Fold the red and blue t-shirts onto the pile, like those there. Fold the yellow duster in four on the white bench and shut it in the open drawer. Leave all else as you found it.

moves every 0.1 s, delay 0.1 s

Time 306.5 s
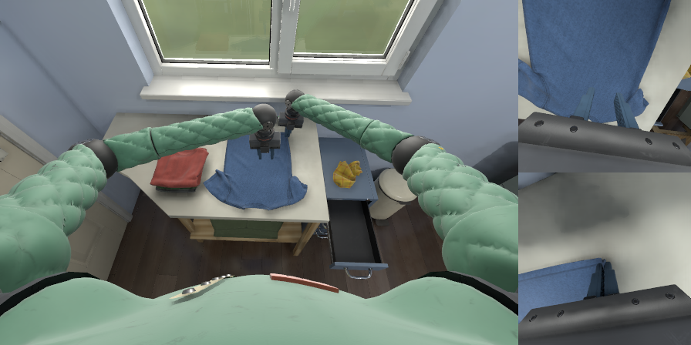C558 R534712439494600500599506492003e607621338 L508684383507600500600493496036e386622335 E500557

L540506476500500503500e540511508
L541510477500500504500e543512507
L541514478500500504500e545513506
L540516480500500503500e545512504
L539518481500500503500
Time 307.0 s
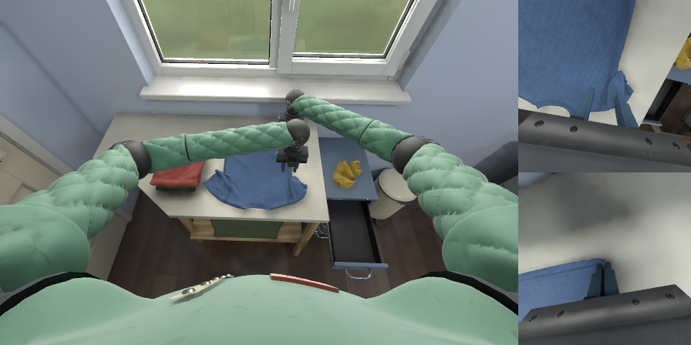C558 R534712439494600500599506492003e606621338 L531689371500600499600500496036e407627339 E500557

L534517485501500503500
L526513488501500503500
L520510491
L510504495
hold
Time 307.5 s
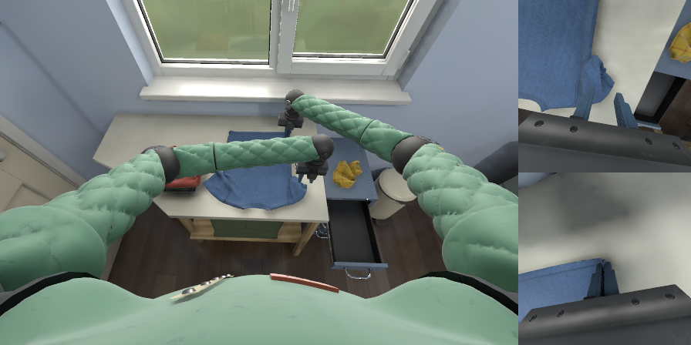C558 R533712439494600500599506492003e606621338 L546698365495600500600505496036e425633339 E500557

hold
L499499499500500500500
L500501499
L501511499
L502523499500500500495
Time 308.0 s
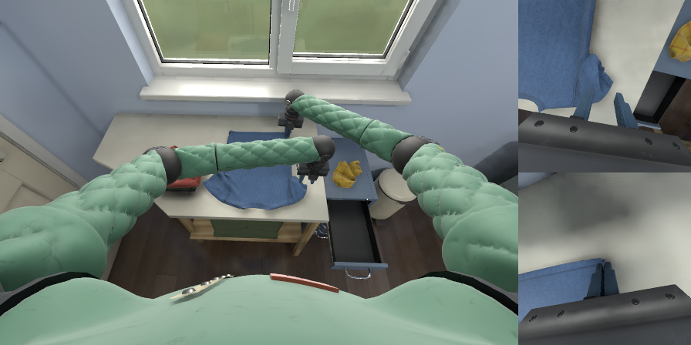C558 R533712439494600500599506492003e606621338 L547699365495600500600505496036e427633339 E500557

L503528499e511507495
L503526498e511506496
L501514498
L500504498
hold
